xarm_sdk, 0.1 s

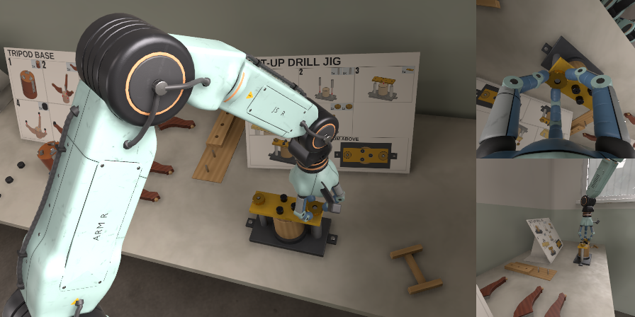R 390 -259 131, 1 -1 -100, -13 99 -1, 29, tips 0 -21 147, 23 13 146, -18 11 146. Base. Camera -102 -388 904, 57 33 -75, 32 -93 -17
arm.set_servo_cartesian([389.8, -258.9, 131.1, -179.4, 0.4, -172.6])
arm.set_gripper_position(176)
arm.move_thumb(0.0, -20.5, 146.9)
arm.move_index(22.9, 12.7, 146.4)
arm.move_middle(-18.5, 10.7, 146.0)
base.move(0.0, 0.0, 0.0)

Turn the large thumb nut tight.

arm.set_servo_cartesian([388.9, -258.3, 131.0, -179.4, 0.4, -198.4])
arm.set_gripper_position(71)
arm.move_thumb(0.0, -11.4, 142.4)
arm.move_index(10.4, 6.1, 140.9)
arm.move_middle(-6.5, 3.8, 140.5)
base.move(0.1, 0.1, 0.0)
